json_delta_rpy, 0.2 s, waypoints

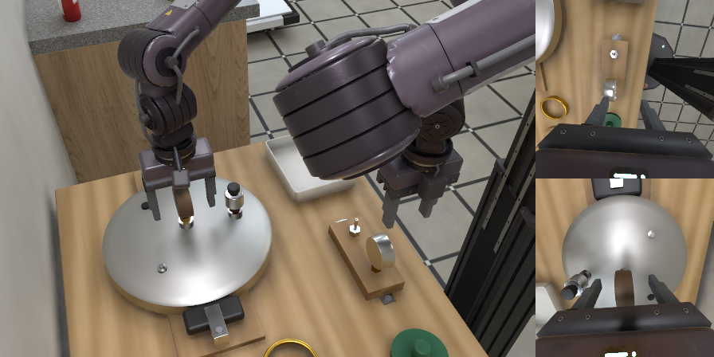R 532 4 113, 0 0 -100, 97 25 0, 84. L 173 89 152, 0 0 -100, -97 -26 0, 56. Base. Camera 437 628 779, -6 -71 -70, -100 8 0

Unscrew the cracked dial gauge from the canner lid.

{"right": {"position": {"x": -0.9, "y": -0.2, "z": -0.1}, "rotation": {"roll": 0.4, "pitch": -0.1, "yaw": 0.0}, "grip": 0.40}, "left": {"position": {"x": 0.1, "y": 0.0, "z": 0.0}}}
